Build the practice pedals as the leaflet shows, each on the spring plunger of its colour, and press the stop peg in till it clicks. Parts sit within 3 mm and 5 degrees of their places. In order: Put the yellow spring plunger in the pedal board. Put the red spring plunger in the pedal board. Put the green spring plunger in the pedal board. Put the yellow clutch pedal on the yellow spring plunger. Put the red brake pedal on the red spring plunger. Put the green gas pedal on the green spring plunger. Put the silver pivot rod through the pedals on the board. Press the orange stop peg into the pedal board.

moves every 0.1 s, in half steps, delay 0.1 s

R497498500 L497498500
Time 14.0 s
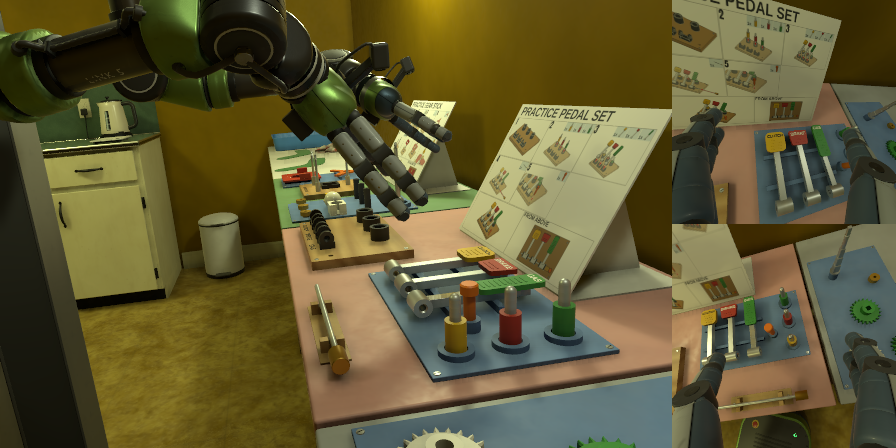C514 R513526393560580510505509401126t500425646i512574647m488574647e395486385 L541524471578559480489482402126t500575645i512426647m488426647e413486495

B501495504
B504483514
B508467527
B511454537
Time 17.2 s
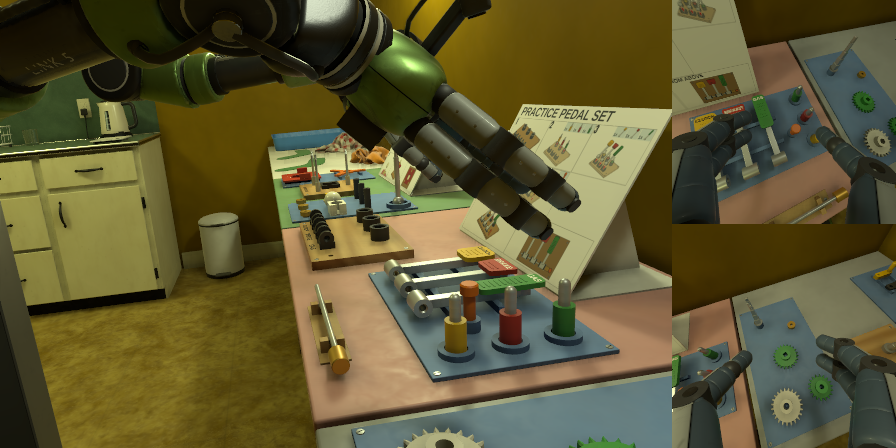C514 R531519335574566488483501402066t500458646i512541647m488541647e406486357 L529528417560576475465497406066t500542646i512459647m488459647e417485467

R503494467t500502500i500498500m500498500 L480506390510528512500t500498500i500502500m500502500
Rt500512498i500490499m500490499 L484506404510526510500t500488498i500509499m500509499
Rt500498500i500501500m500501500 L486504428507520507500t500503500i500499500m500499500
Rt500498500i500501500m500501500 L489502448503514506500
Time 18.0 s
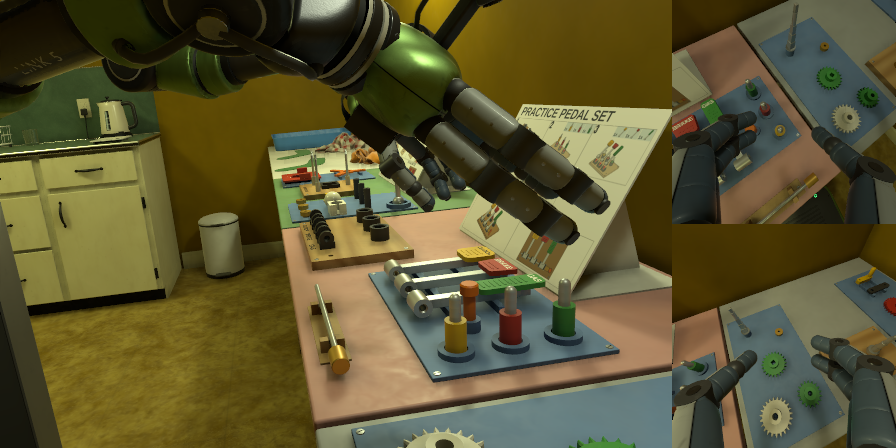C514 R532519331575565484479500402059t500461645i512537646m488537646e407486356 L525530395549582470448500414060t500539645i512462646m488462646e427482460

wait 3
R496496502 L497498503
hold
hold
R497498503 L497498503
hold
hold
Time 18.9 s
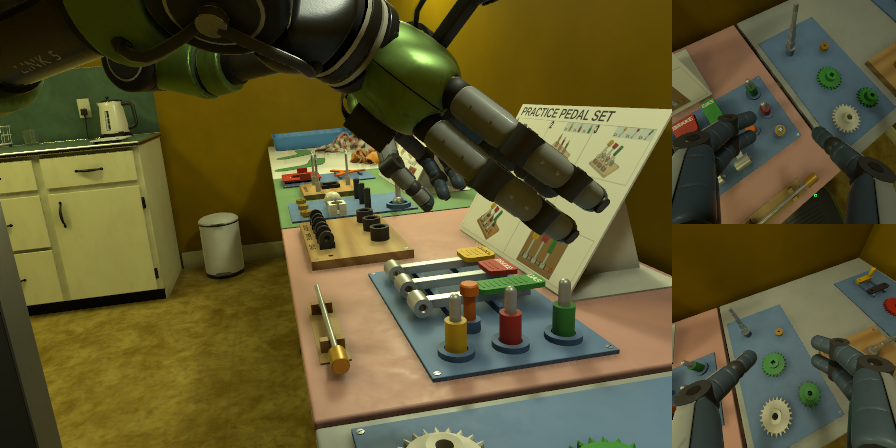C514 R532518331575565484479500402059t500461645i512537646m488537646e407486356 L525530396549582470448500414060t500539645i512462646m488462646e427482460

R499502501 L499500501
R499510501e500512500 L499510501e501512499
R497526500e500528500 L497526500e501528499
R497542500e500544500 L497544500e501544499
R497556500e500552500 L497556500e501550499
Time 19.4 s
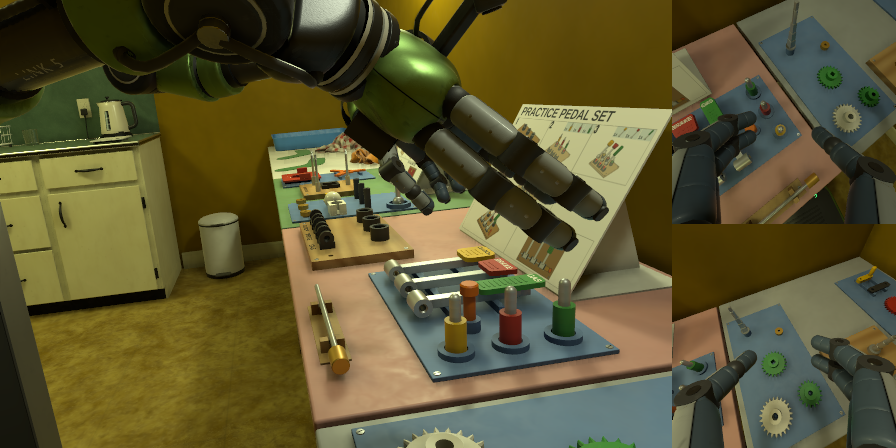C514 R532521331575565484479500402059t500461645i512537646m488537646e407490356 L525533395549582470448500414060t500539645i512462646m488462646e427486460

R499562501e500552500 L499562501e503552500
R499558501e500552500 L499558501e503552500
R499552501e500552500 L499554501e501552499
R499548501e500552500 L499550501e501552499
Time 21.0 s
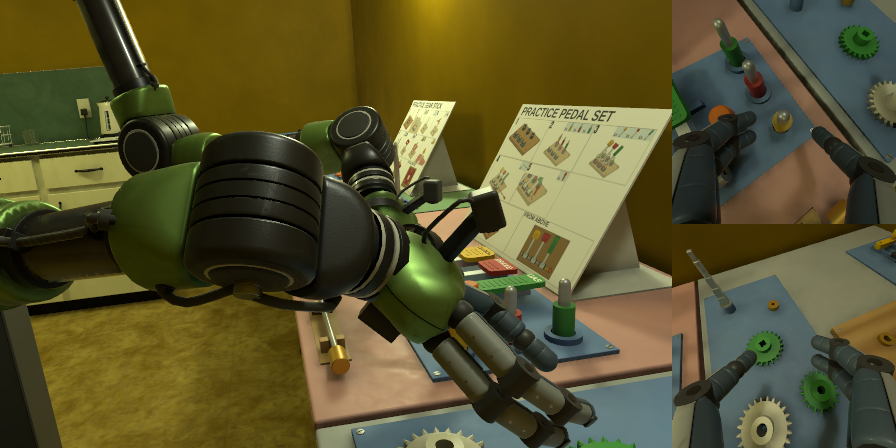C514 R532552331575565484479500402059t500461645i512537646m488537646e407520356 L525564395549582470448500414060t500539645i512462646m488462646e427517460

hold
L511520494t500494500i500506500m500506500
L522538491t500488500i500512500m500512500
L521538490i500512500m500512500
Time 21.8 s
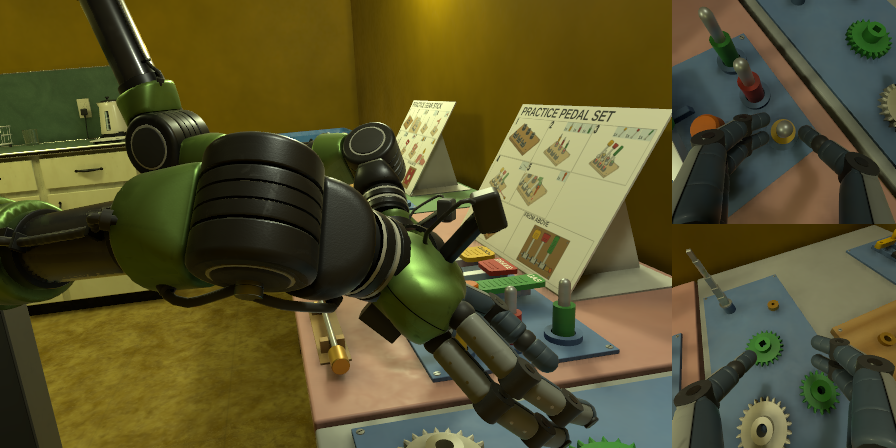C514 R532553331575565484479500402059t500461645i512537646m488537646e407520356 L528570394549582470448500414024t500521645i512480647m488480647e430516458

Lt500493498i500506498m500506498
Lt500484493i500512495m500512495
Lt500476488i500519492m500520492
Lt500476488i500519492m500520492
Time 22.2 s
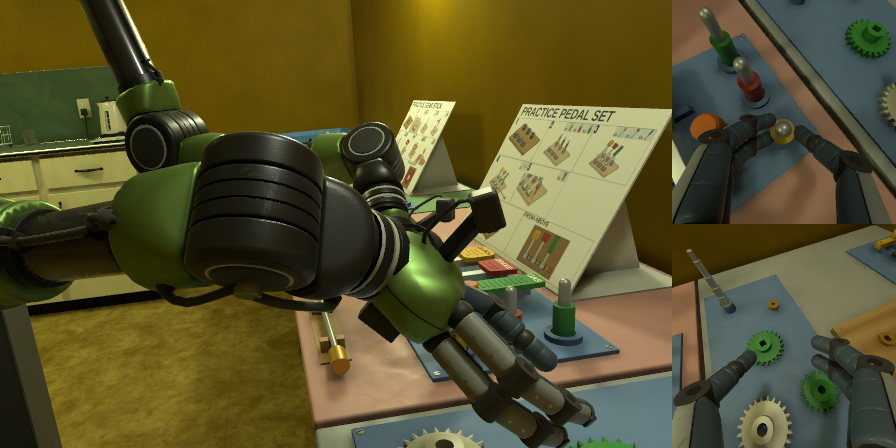C514 R532553331575565484479500402059t500461645i512537646m488537646e407520357 L528570394549582470448500414017t500517644i512483646m488483646e430516458

L499494501i500520492m500520492
L497478503t500479490
L497456506m500521492
L495430526500498500500
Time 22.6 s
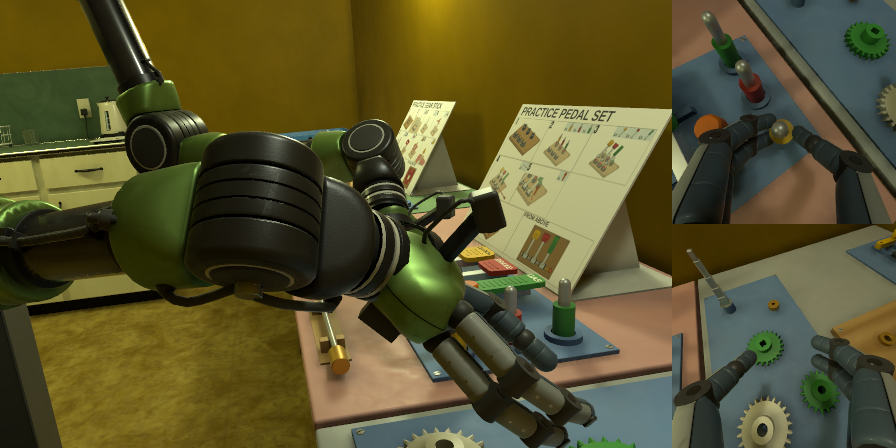C514 R532553331575565484479500402059t500461645i512537646m488537646e407520357 L528567394549582470448500414016t500516643i512483646m488483646e430516459

L493418551500494500500
L488430585500488500500
L486452611501480501500
L483478628501472501500
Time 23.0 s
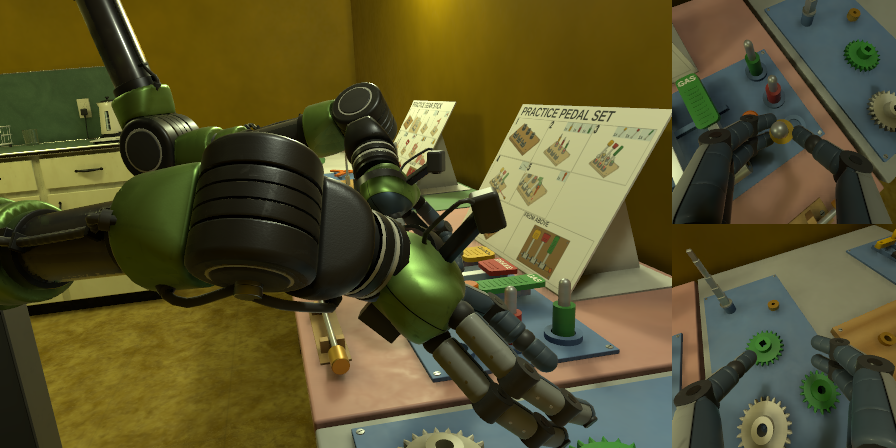C514 R532553331575565484479500402059t500461645i512537646m488537646e407520356 L527555406550582473453500412016t500516643i512484646m488483646e425518463

L483490633501468501500
L483498633503466503500
L483498633503466503500
L483498633503464503500
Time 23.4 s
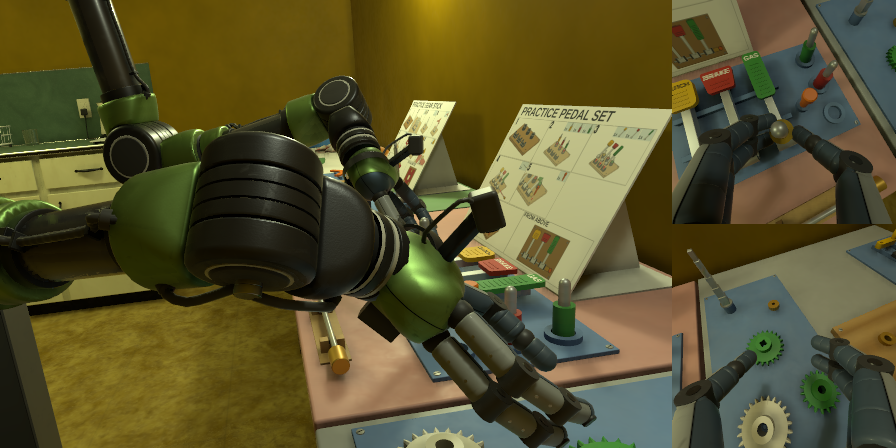C514 R532553331575565484479500402059t500461645i512537646m488537646e407520356 L524554429553583484471500404016t500516643i512484646m488483646e415520468

L483498633504464501500
L483498633504464501500i500516493m500522490
L483498633504466501500
L483498633503466503500
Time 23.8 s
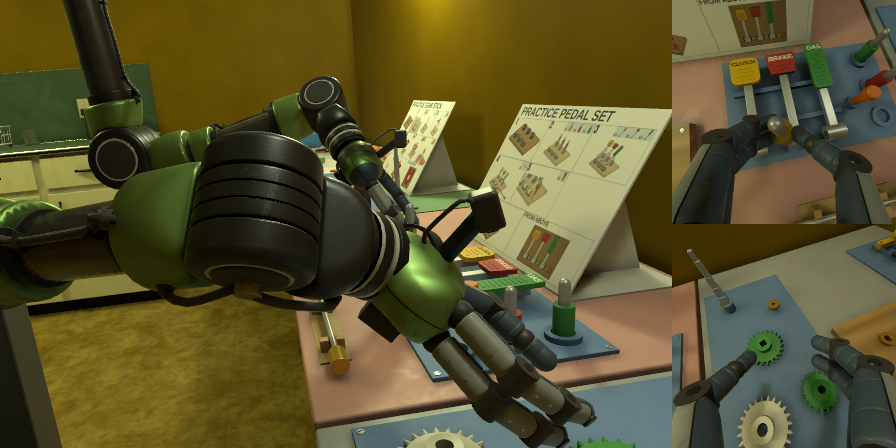C514 R532553331575565484479500402059t500461645i512537646m488537646e407520356 L521554452554584497492502400014t500515643i512486645m488483646e407520470

L483498633503466503500
L483500633503466503500
L483498633504466501500
L483498633504466501500
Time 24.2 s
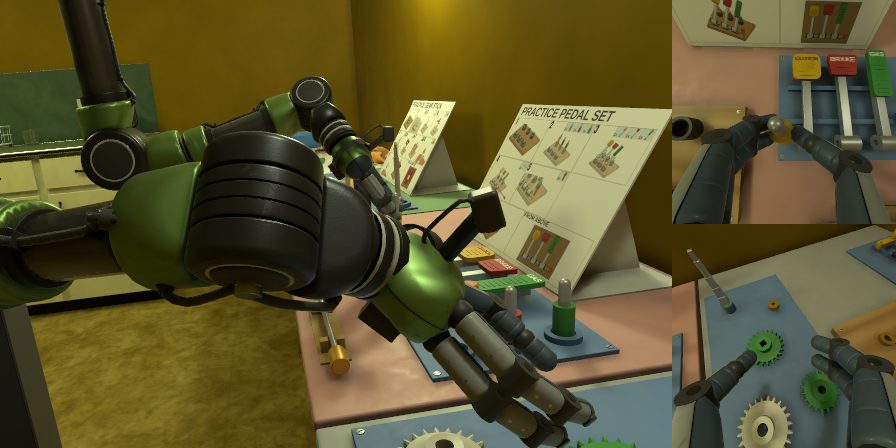C514 R532553331575565484479500402059t500461645i512537646m488537646e407520356 L519554475553585508511503401014t500515643i512486645m488483646e404521470

L483498633504464501500
L483498633503464503500
L485498632503464503500
L485498632503466503500
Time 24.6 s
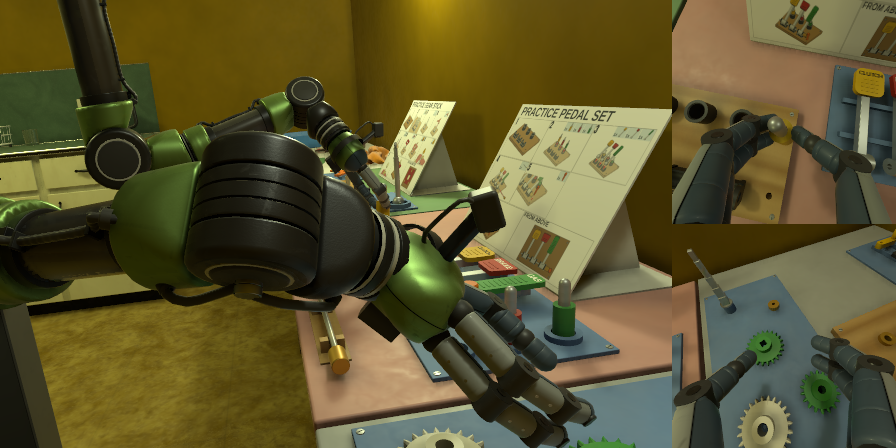C514 R532553331575565484479500402059t500461645i512537646m488537646e407520356 L516554499548585520531504405014t500515643i512486645m488483646e405520471

L485498632504466501500t500480491i500515494m500523489
L483496633504466501500
L483498633503466503500
L485500632503470503500
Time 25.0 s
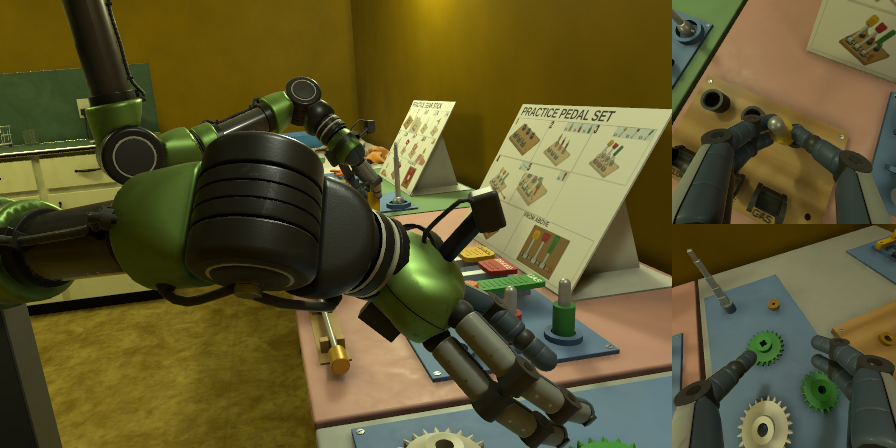C514 R532553331575565484479500402059t500461645i512537646m488537646e407520356 L513553522543585530550506413014t500515643i512486645m488483646e409520474

L486504630503474503500
L486508619504482501500
L487512604
L488514580
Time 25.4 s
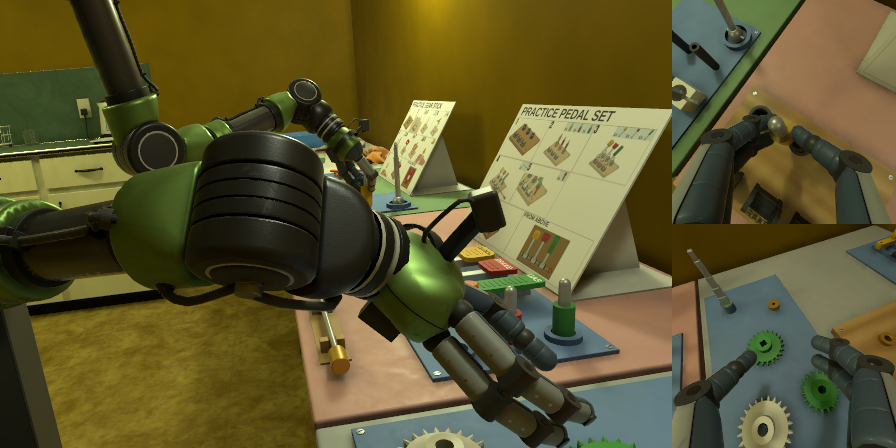C514 R532553331575565484479500402059t500461645i512537646m488537646e407520356 L511555543538585536560507420014t500515643i512486645m488483646e415519481

L490512557
L495506531
hold
L499498501
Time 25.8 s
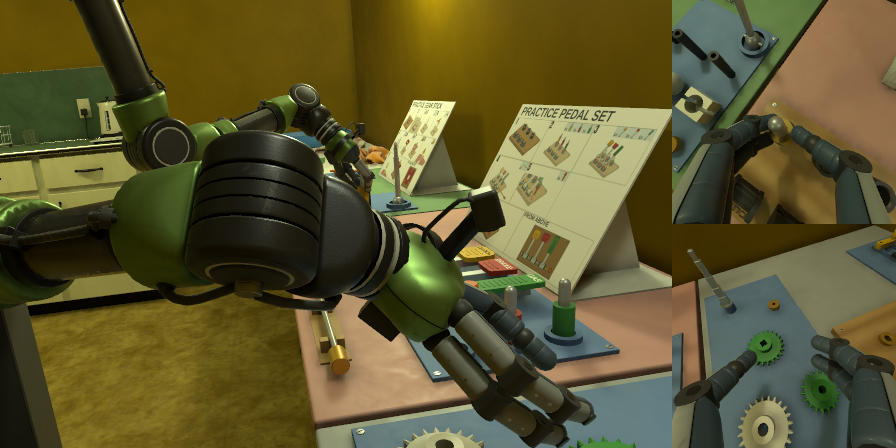C514 R532553331575565484479500402059t500461645i512537646m488537646e407520356 L510557551538585536560508420014t500515643i512486645m488483646e417518485

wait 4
L497498497
L498498496m500524488
hold
hold
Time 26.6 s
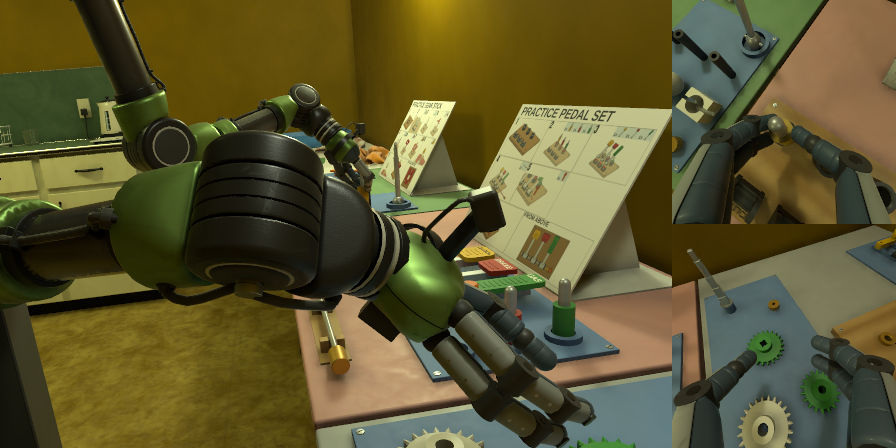C514 R532553331575565484479500402059t500461645i512537646m488537646e407520356 L510557550537585536560508420014t500516643i512486645m488483646e417518484

hold
L497504497513500495500
L496510496525500491500
L496516493529500489500
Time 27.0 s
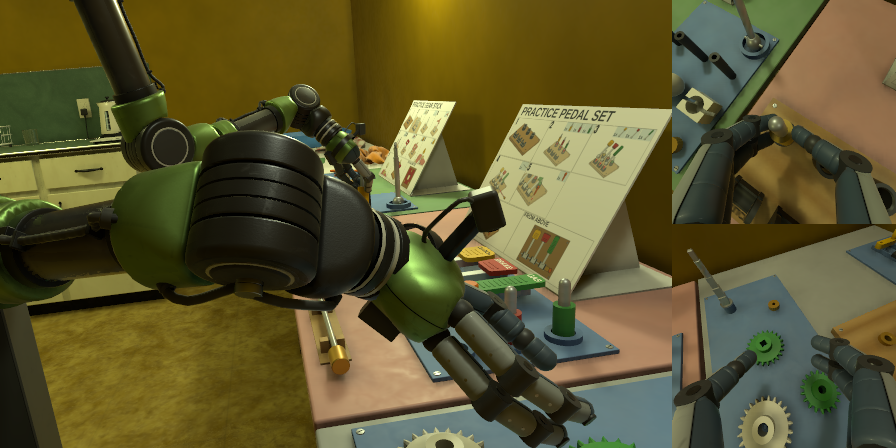C514 R532553331575565484479500402059t500461645i512537646m488537646e407520356 L510558550539582541560511421014t500516643i512487645m488483646e415519482

L494518494522500491500
L496524496513500495500
L497530500506500497500
L499536499
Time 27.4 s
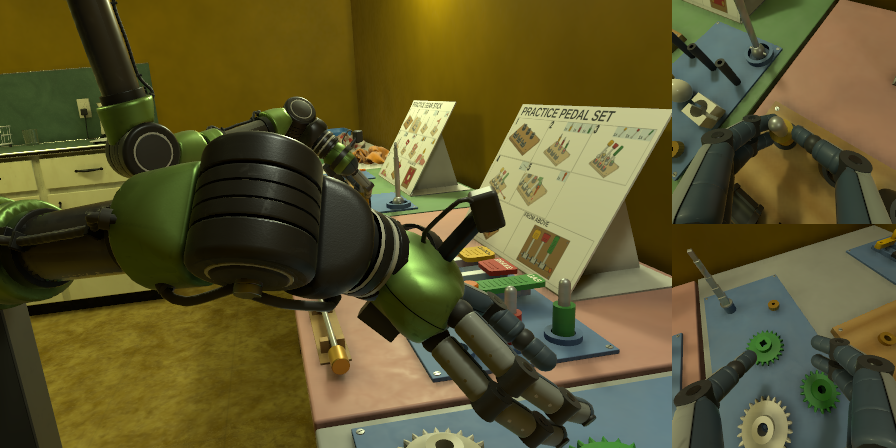C514 R532553331575565484479500402059t500461645i512537646m488537646e407520356 L510561550542576549560517422014t500516643i512487645m488483646e412520478

L499534499
L499524499
hold
hold
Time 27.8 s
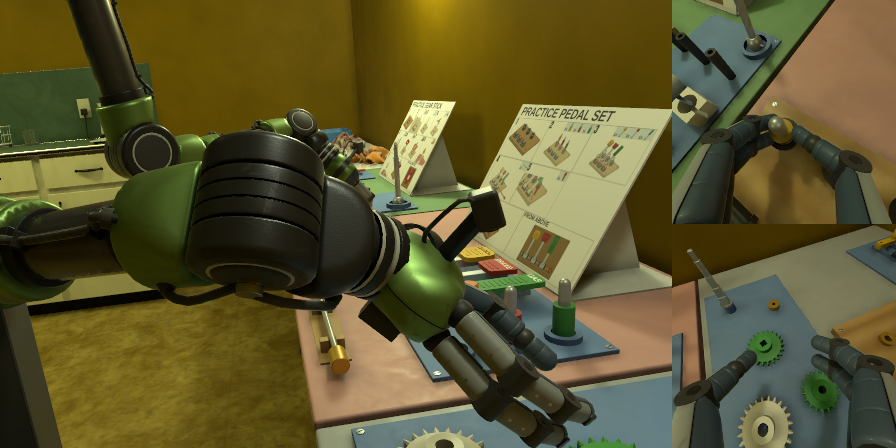C514 R532553331575565484479500402059t500461645i512537646m488537646e407520356 L510566550542576550561517422014t500516643i512487645m488483646e411520478

hold
L499496499t500490497i500507498m500513495
L499494499t500500499i500501500m500501500
L497488497t500501500i500498500m500498500
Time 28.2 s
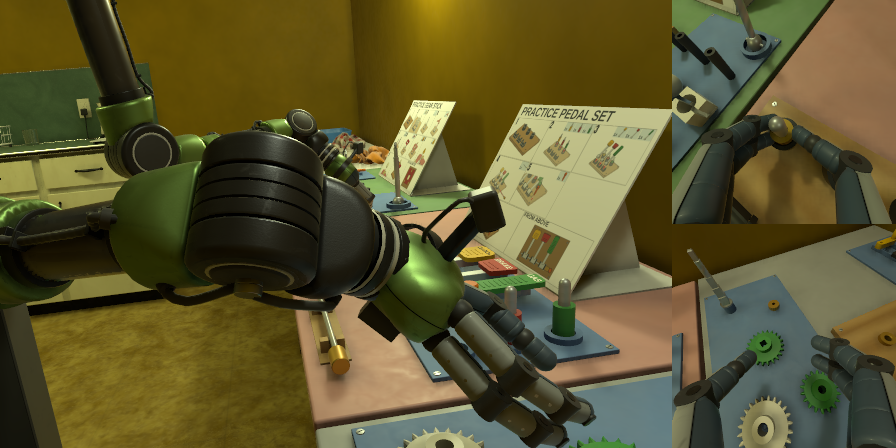C514 R532553331575565484479500402059t500461645i512537646m488537646e407520356 L510566550542576550561517422015t500517644i512487645m488483646e411520478

L497480497t500502500i500497500m500497500
L496470496t500503500i500496500m500497500
L494458492t500509501i500489501m500492500
L494438480500504500500t500519501i500481501m500483500
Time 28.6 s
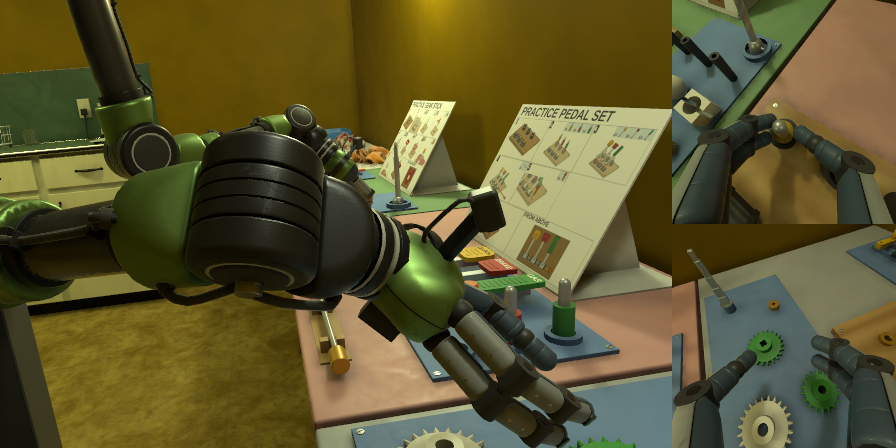C514 R532553331575565484479500402059t500461645i512537646m488537646e407520356 L509562549542576549561517422024t500521644i512482645m488479646e411520478

L496426460499508501500t500518501i500481501m500483500
L505440428499518501500t500513501
L514466395496526502500i500492500
L521490374496532502500
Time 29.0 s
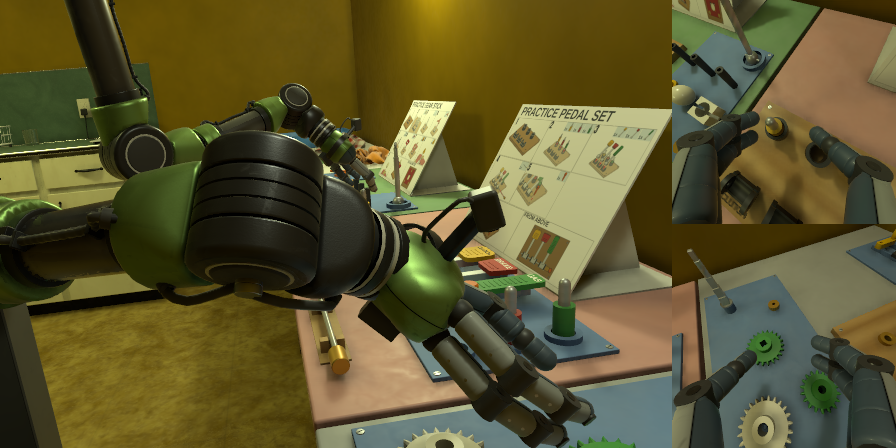C514 R532553331575565484479500402059t500461645i512537646m488537646e407520356 L510552538546577545554517417058t500538645i512464646m488463646e409520475

L524496365494534503500t500501500i500498500
L524500365494536503500
L524500365493536502500
L525500366493536502500
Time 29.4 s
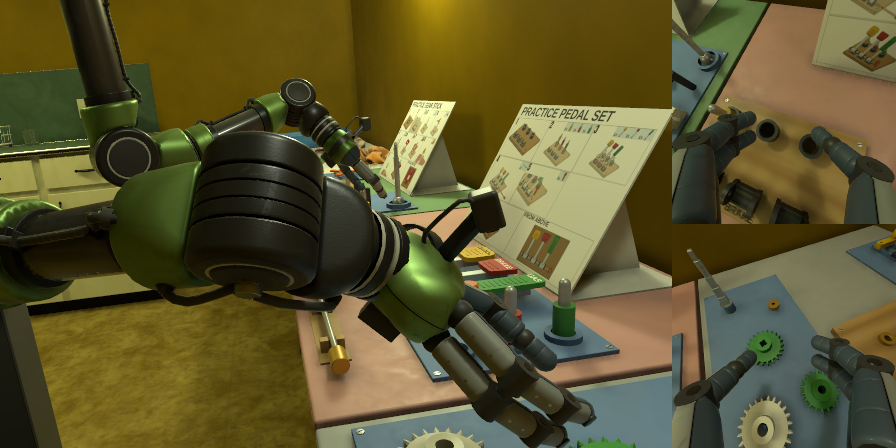C514 R532553331575565484479500402059t500461645i512537646m488537646e407520356 L515552515552579533535515408060t500539645i512462646m488462646e405520472

L524500365493536502500
L525500366493536502500
L525500366493536502500
L525500366493536502500
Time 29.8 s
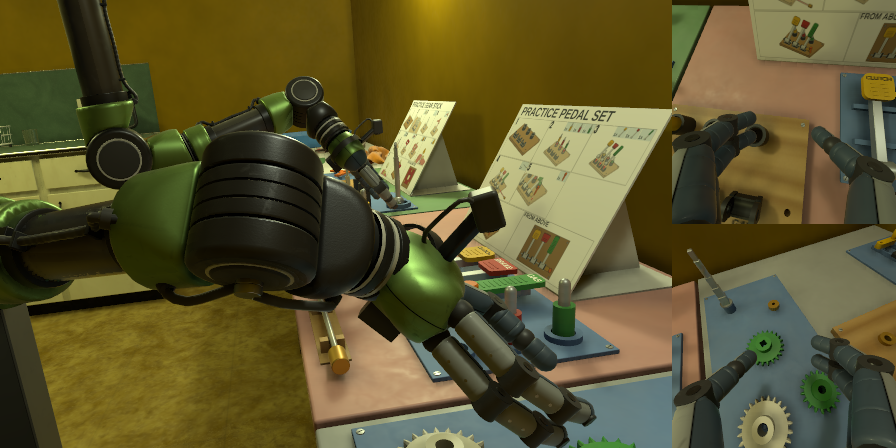C514 R532553331575565484479500402059t500461645i512537646m488537646e407520356 L520552492557580519515512402060t500539645i512462646m488462646e405521471

L526500365493536502500
L525500366494536503500
L525500366494534503500
L525498366493534502500
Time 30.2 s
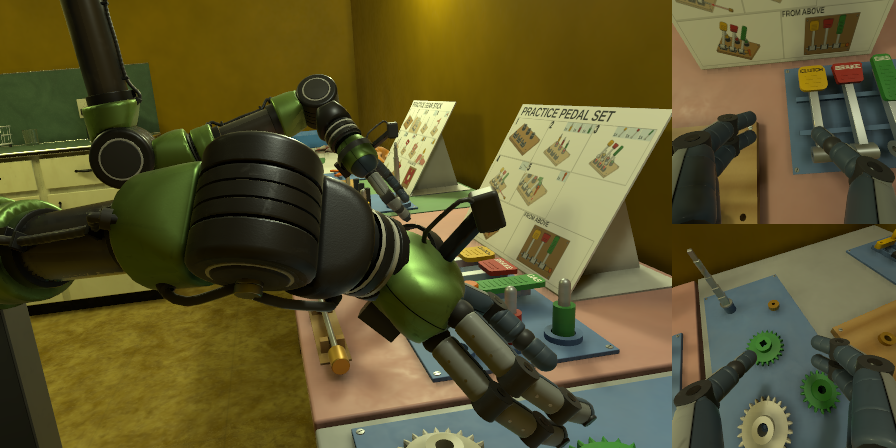C514 R532553331575565484479500402059t500461645i512537646m488537646e407520356 L524552468558581505494510401060t500539645i512462646m488462646e409520471

L526498365493536502500
L526500365493536502500
L525500366493536502500
L526500368493536502500
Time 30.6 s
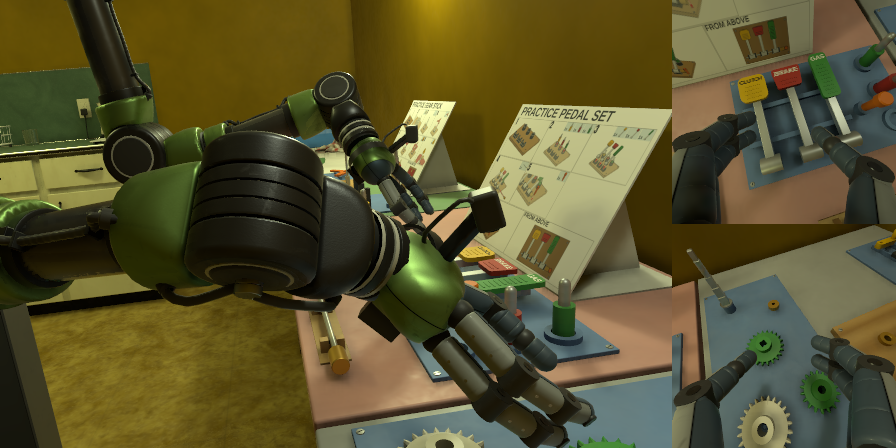C514 R532553331575565484479500402059t500461645i512537646m488537646e407520356 L529553444556582490474506404060t500539645i512462646m488462646e417519470

L526498368493536502500
L528498366494536503500
L526500365494536503500
L526504368494534503500
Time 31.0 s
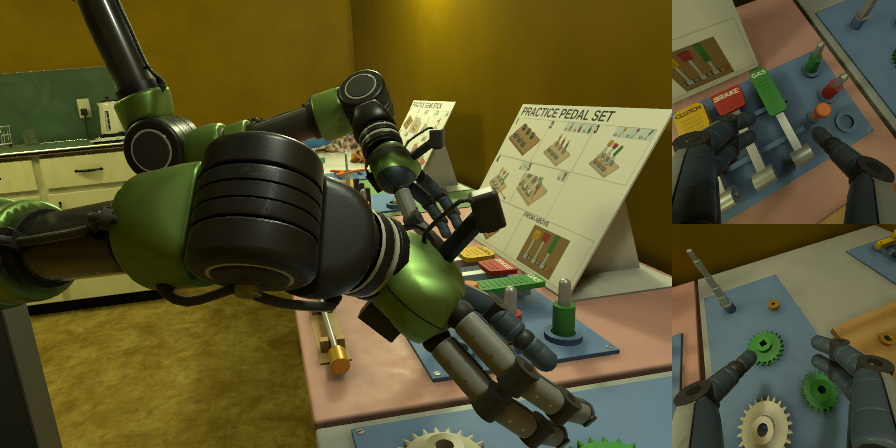C514 R532553331575565484479500402059t500461645i512537646m488537646e407520356 L534553421551582476454503411060t500539645i512462646m488462646e429517465

L529514373494532500500
L531532397494524500500
L531550424497516500500
L526554456
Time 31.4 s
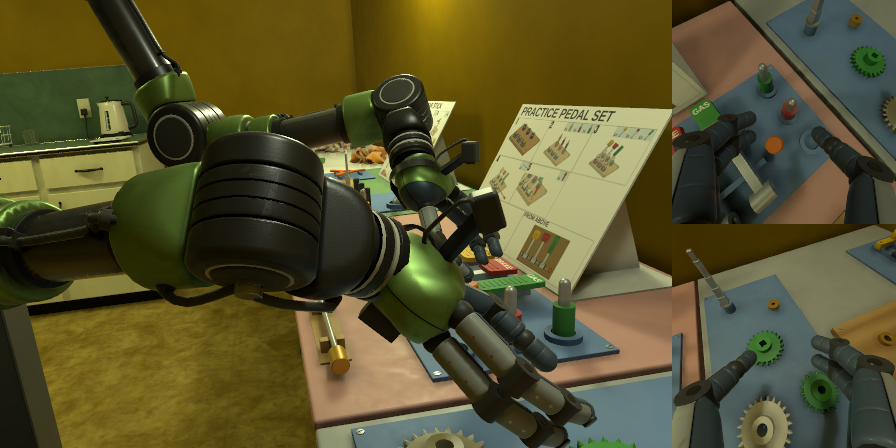C514 R532553331575565484479500402059t500461645i512537646m488537646e407520357 L540558402546582466441500419060t500539645i512462646m488462646e441511459

L519546477
L511528491
hold
hold
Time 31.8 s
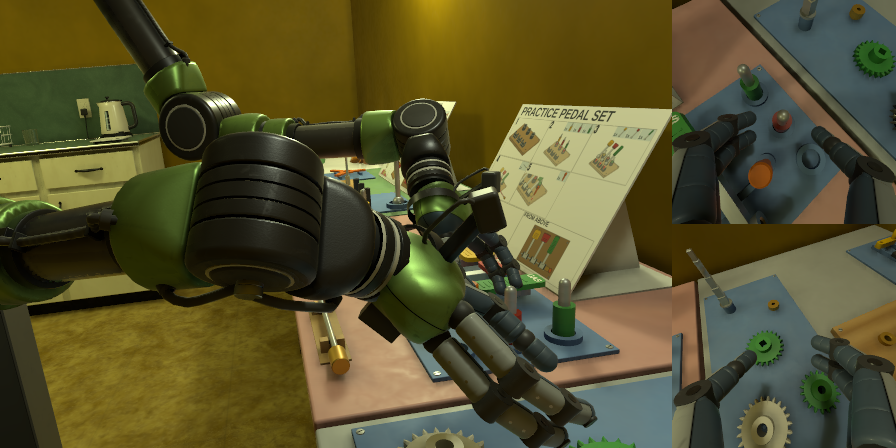C514 R532553331575565484479500402059t500461645i512537646m488537646e407520357 L542564398546582466440500420060t500539645i512462646m488462646e445509457

hold
hold
hold
L499498504
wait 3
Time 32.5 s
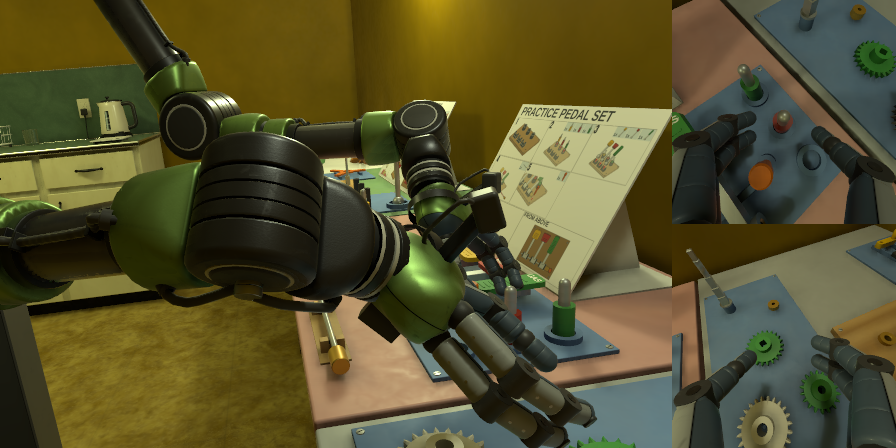C514 R532553331575565484479500402059t500461645i512537646m488537646e407520357 L543564399546582466440500420060t500539645i512462646m488462646e445509457

L510520493t500496500i500504500m500504500
L519538485t500488500i500512500m500512500
L519538485500502500500t500488500
Lt500488500i500512500m500512500
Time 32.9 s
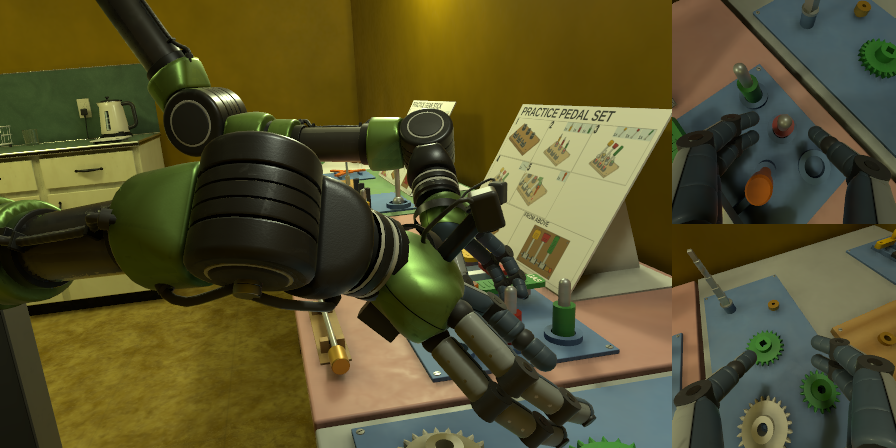C514 R532553331575565484479500402059t500461645i512537646m488537646e407520357 L545569397546582466440500420044t500531645i512470647m488470647e449507455

L501504499t500488500i500512500m500512500
Lt500488500i500512500m500512500
Lt500495500i500505500m500505500
Lt500493497i500506498m500506498
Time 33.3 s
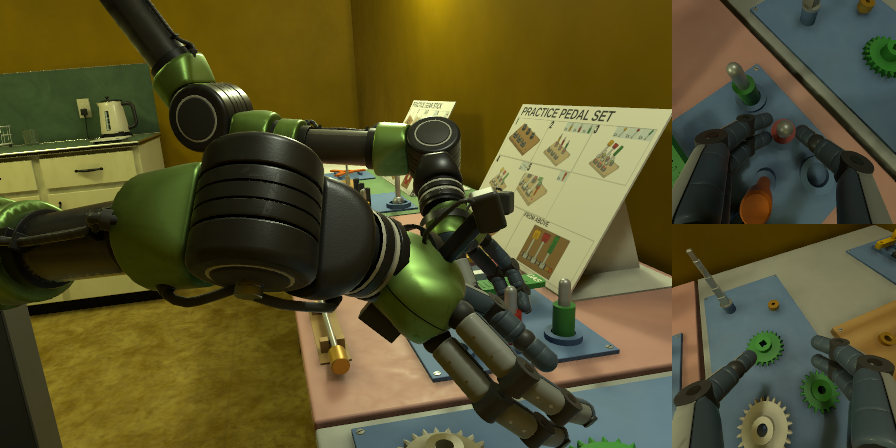C514 R532553331575565484479500402059t500461645i512537646m488537646e407520357 L546570396545582465439500421021t500519646i512482647m488481647e450506455

Lt500484493i500512495m500513495
Lt500475487i500519492m500520491
Lt500476488i500519492m500520491
L499494501m500521491
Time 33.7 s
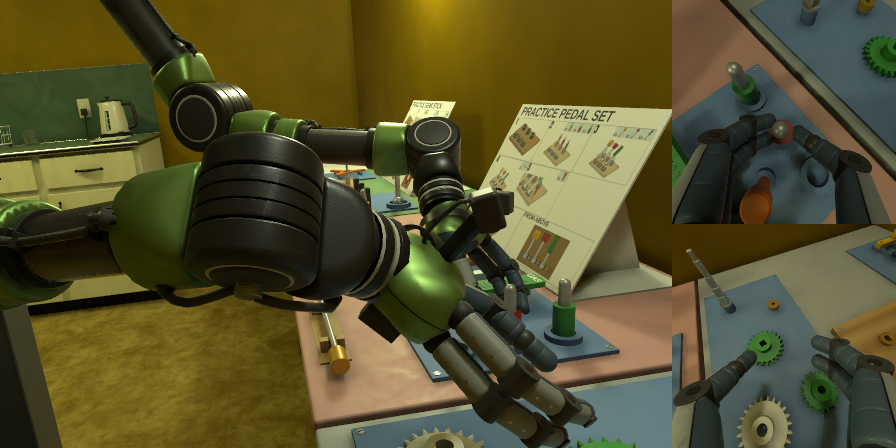C514 R532553331575565484479500402059t500461645i512537646m488537646e407520357 L546570396545582465439500421016t500515643i512483646m488482646e450506455

L497478503t500478490i500520492
L496454504
L495426514t500479490
L491406530500498500500
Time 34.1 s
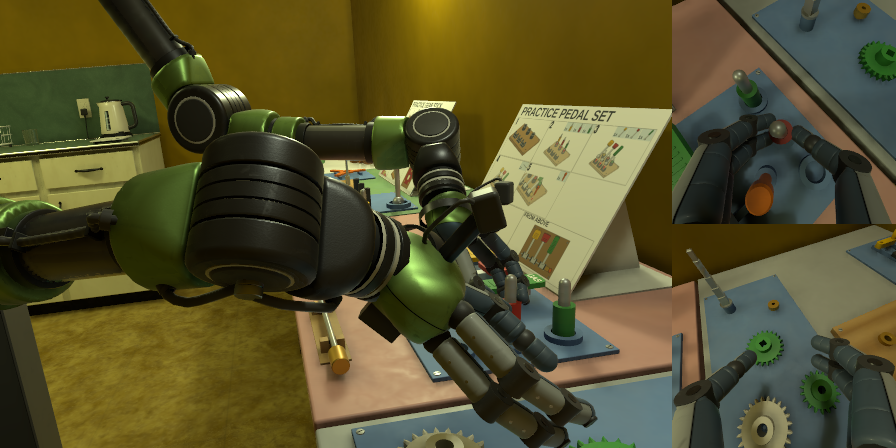C514 R532553331575565484479500402059t500461645i512537646m488537646e407520357 L545564397546582465439500420016t500515643i512483646m488482646e448507456

L484404557500492500500
L479416583500486500500
L473448604501476501500
L470476618501470501500
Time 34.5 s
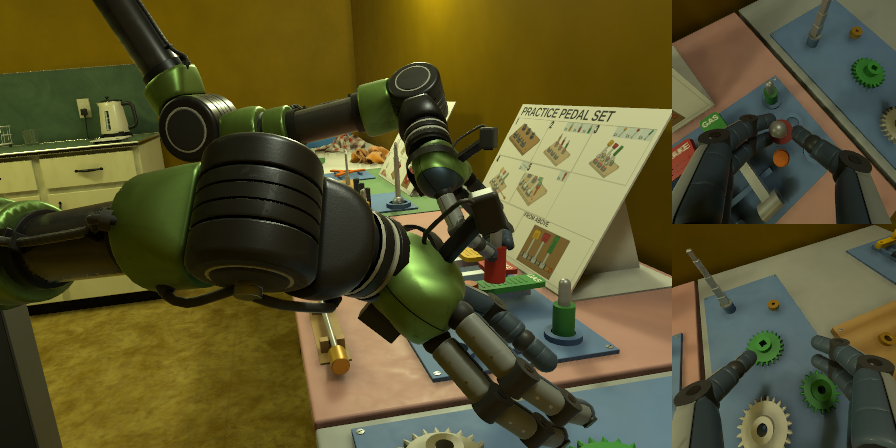C514 R532553331575565484479500402059t500461645i512537646m488537646e407520357 L543549409548582469445500416016t500515643i512483646m488482646e442512461

L466498625503464503500
L466504628503462503500
L466506628503462503500
L469506628503462503500
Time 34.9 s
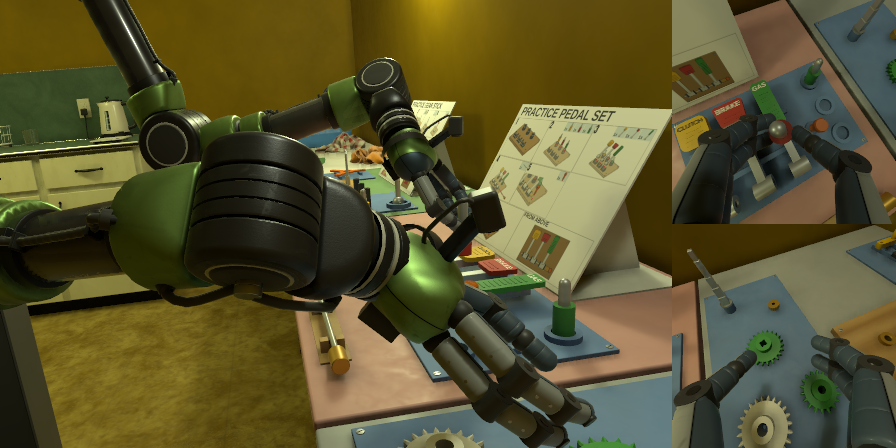C514 R532553331575565484479500402059t500461645i512537646m488537646e407520356 L537549431552583481464501407016t500515643i512483646m488482646e430516467

L469506628503462503500
L469504628504462501500
L466504628504462501500
L466504628504462501500t500480491i500515494m500522491
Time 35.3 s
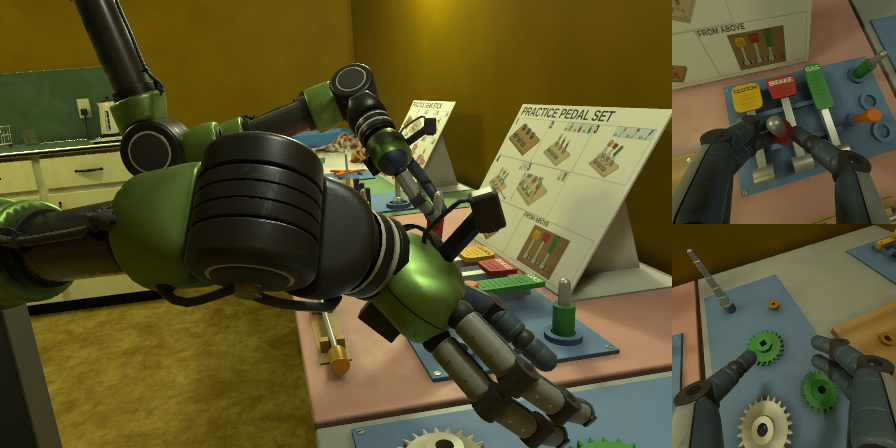C514 R532553331575565484479500402059t500461645i512537646m488537646e407520356 L532550453554584494486502401014t500515643i512486645m488482646e420519471

L466506628503462503500
L468506627503462503500
L468506627503462503500
L468506627506462503500
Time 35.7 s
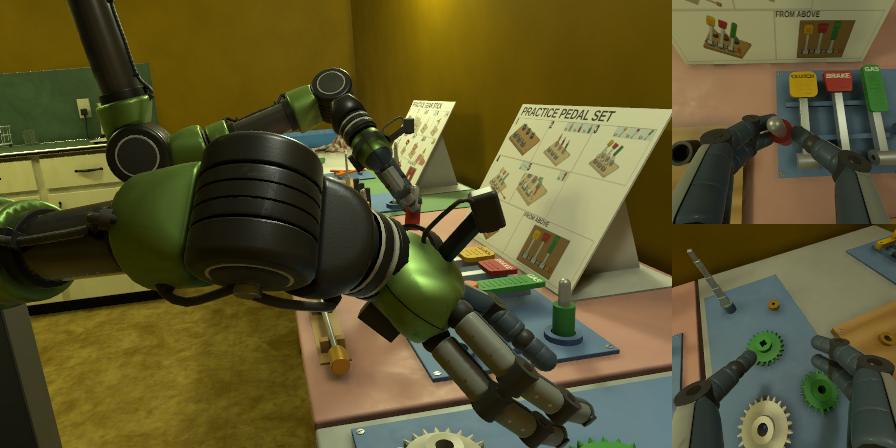C514 R532553331575565484479500402059t500461645i512537646m488537646e407520356 L526552476552585507508503400014t500515643i512486645m488482646e413520472

L469504628506462503500
L469504628506460503500
L469506628504460501500
L469506625503462503500m500523490
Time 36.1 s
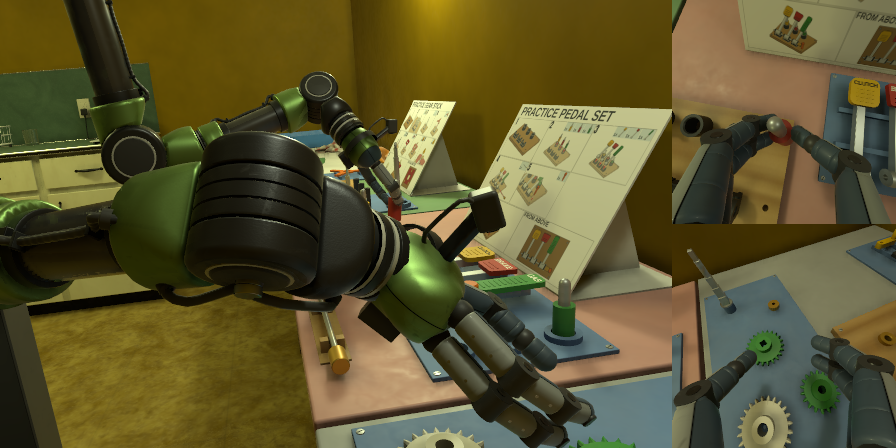C514 R532553331575565484479500402059t500461645i512537646m488537646e407520356 L521553498548585520531505405014t500515643i512486645m488482646e410520473

L469508625503468503500
L470510624503472503500
L472514614503482500500
L476516598503490500500
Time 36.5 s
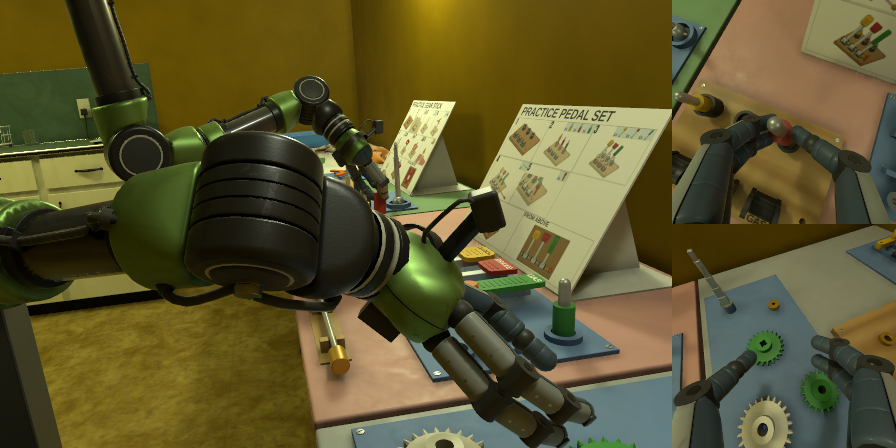C514 R532553331575565484479500402059t500461645i512537646m488537646e407520356 L516555519543586529546507412014t500515643i512486645m488482646e411520475

L479514577
L484510554
L491506530
hold
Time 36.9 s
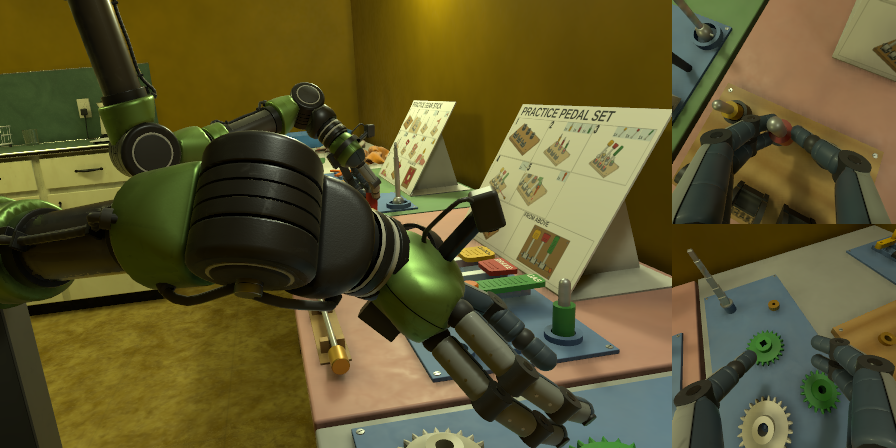C514 R532553331575565484479500402059t500461645i512537646m488537646e407520356 L513557531542586530548507412014t500515643i512486645m488482646e413520478

hold
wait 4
L497498497
hold
Lm500523489
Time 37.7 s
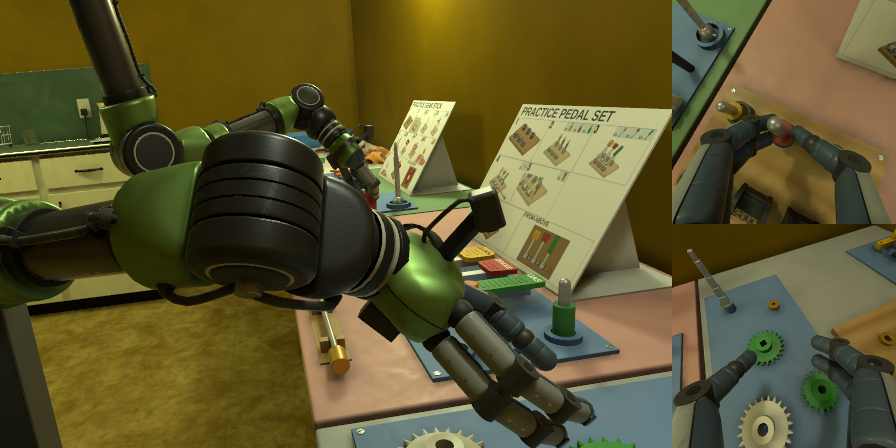C514 R532553331575565484479500402059t500461645i512537646m488537646e407520356 L513557531542586530548508412014t500515643i512486645m488482646e413520478

L499498499
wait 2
L497504497514500494500
L494508494527500487500
L491514492531500485500
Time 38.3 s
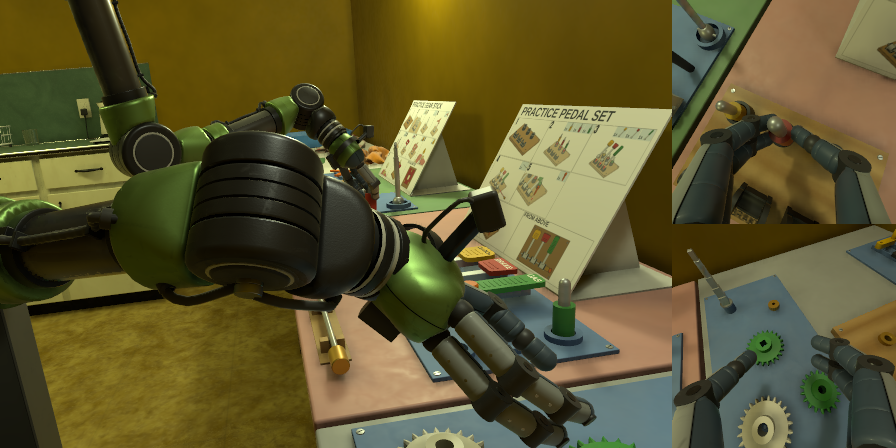C514 R532553331575565484479500402059t500461645i512537646m488537646e407520356 L513558531543584533548510413014t500515643i512486645m488482646e410520476

L493514493525500488500
L496522496515500493500
L499530499
L497536500
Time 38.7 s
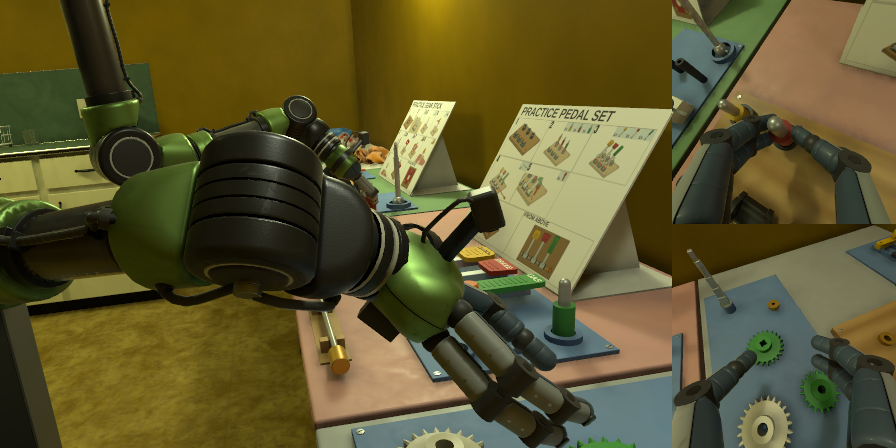C514 R532553331575565484479500402059t500461645i512537646m488537646e407520356 L513561530548575544549519415014t500515643i512486645m488482646e405520472

L497534500
L497524500
Lt500480491i500514494m500524488
hold
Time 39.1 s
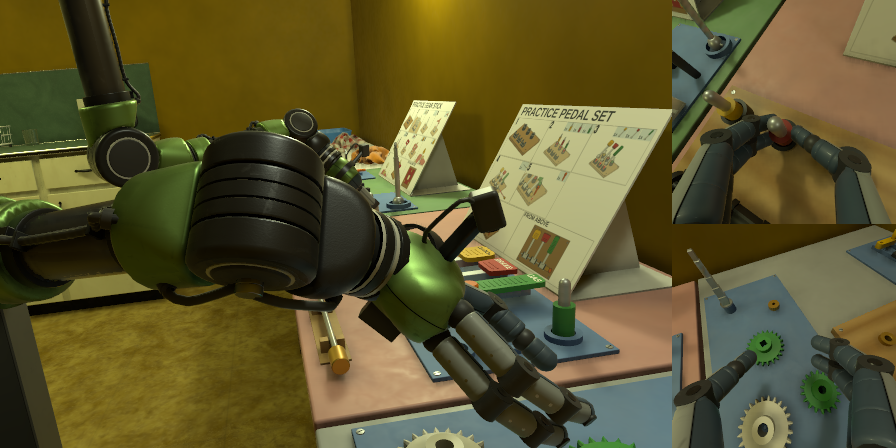C514 R532553331575565484479500402059t500461645i512537646m488537646e407520356 L513566530549575545549519415014t500515643i512486645m488482646e405520472

hold
Lt500485494i500511496m500518492
L499494499t500495498i500504499m500506498
L497488497t500501500i500499500m500499500
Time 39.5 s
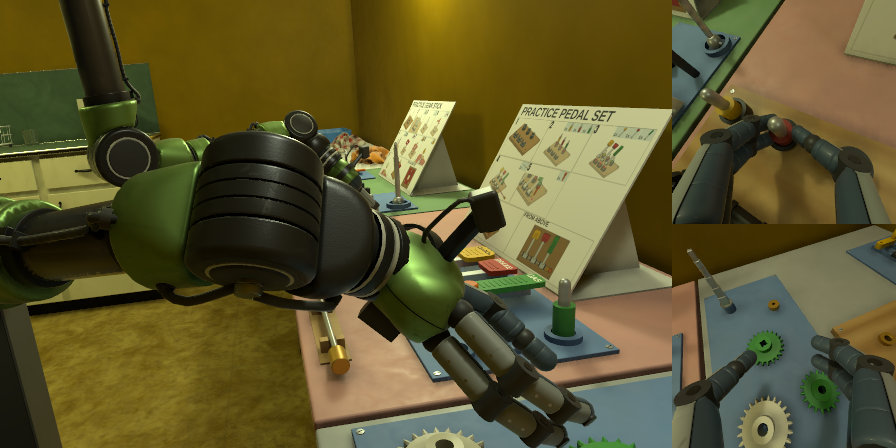C514 R532553331575565484479500402059t500461645i512537646m488537646e407520356 L513566530549575545549519415014t500516644i512486645m488482646e405520472

L496482496t500502500i500498500m500498500
L494474497t500503500i500496500m500497500
L494462494t500503500i500496500m500496500
L494440486500502500500t500514501i500485501m500488500
